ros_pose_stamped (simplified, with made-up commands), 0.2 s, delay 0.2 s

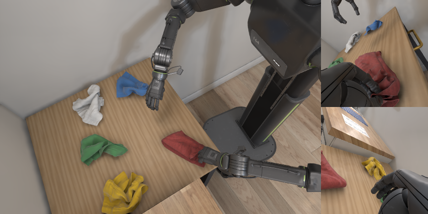R 518 -102 968, 12 13 -98, 67 72 18, 49, tips 12 8 105, 18 70 106, 3 70 105, -11 71 102, -23 73 92. L 414 165 844, 8 -13 -99, -55 82 -15, 0, tips 14 -38 102, 19 -48 105, 3 -45 103, -10 -44 102, -23 -45 92. Base. Camera 627 375 1802, -11 -48 -87, -92 38 -9
right_pose: {position: {x: 0.5177, y: -0.1021, z: 0.9684}, orientation: {x: 0.367, y: 0.926, z: 0.083, w: 0.033}}
right_gripper: {position: 0.0494}
right_thumb: {thumb_x: 0.0122, thumb_y: 0.0082, thumb_z: 0.1046}
right_index: {index_x: 0.0178, index_y: 0.0704, index_z: 0.1056}
right_middle: {middle_x: 0.0030, middle_y: 0.0700, middle_z: 0.1051}
right_ring: {ring_x: -0.0106, ring_y: 0.0709, ring_z: 0.1021}
right_little: {little_x: -0.0233, little_y: 0.0731, little_z: 0.0915}
left_pose: {position: {x: 0.4142, y: 0.1645, z: 0.8443}, orientation: {x: -0.289, y: 0.954, z: -0.072, w: 0.021}}
left_gripper: {position: 0.0000}
left_thumb: {thumb_x: 0.0139, thumb_y: -0.0376, thumb_z: 0.1017}
left_index: {index_x: 0.0188, index_y: -0.0481, index_z: 0.1051}
left_middle: {middle_x: 0.0033, middle_y: -0.0452, middle_z: 0.1034}
left_ring: {ring_x: -0.0102, ring_y: -0.0437, ring_z: 0.1025}
left_little: {little_x: -0.0230, little_y: -0.0453, little_z: 0.0917}
base: {forward: 0.0000, left: 0.0000, turn_left: 0.000}

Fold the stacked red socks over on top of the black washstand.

right_pose: {position: {x: 0.5175, y: -0.1024, z: 0.9684}, orientation: {x: 0.367, y: 0.926, z: 0.083, w: 0.033}}
right_gripper: {position: 0.0497}
right_thumb: {thumb_x: 0.0124, thumb_y: 0.0088, thumb_z: 0.1046}
right_index: {index_x: 0.0178, index_y: 0.0706, index_z: 0.1056}
right_middle: {middle_x: 0.0030, middle_y: 0.0702, middle_z: 0.1052}
right_ring: {ring_x: -0.0106, ring_y: 0.0707, ring_z: 0.1021}
right_little: {little_x: -0.0232, little_y: 0.0731, little_z: 0.0916}
left_pose: {position: {x: 0.4189, y: 0.1568, z: 0.8621}, orientation: {x: -0.290, y: 0.956, z: -0.049, w: 0.015}}
left_thumb: {thumb_x: 0.0150, thumb_y: -0.0495, thumb_z: 0.0961}
left_index: {index_x: 0.0174, index_y: -0.0373, index_z: 0.1009}
left_middle: {middle_x: 0.0033, middle_y: -0.0422, middle_z: 0.1034}
left_ring: {ring_x: -0.0102, ring_y: -0.0430, ring_z: 0.1017}
left_little: {little_x: -0.0230, little_y: -0.0444, little_z: 0.0917}
base: {forward: 0.0001, left: -0.0001, turn_left: -0.001}
